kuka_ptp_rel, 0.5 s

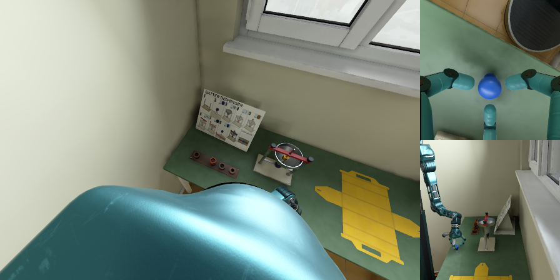R joints 35 3 87 -34 -68 -119, 340 -250 27, 0 0 -100, -2 100 0, 47, tips 0 -32 137, 27 16 136, -28 16 136. Torso joints 845. Base. Camera 90 34 875, 46 26 -85, 50 -87 0

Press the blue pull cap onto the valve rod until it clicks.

PTP_REL {A1 -0.02, A2 0.34, A3 -2.60, A4 -0.56, A5 1.85, A6 1.42}
GRIP(42.5)
SET_thumb({thumb_x 0.0, thumb_y 2.9, thumb_z 0.0})
SET_index({index_x -2.8, index_y -2.3, index_z -0.1})
SET_middle({middle_x 3.1, middle_y -1.2, middle_z 0.3})
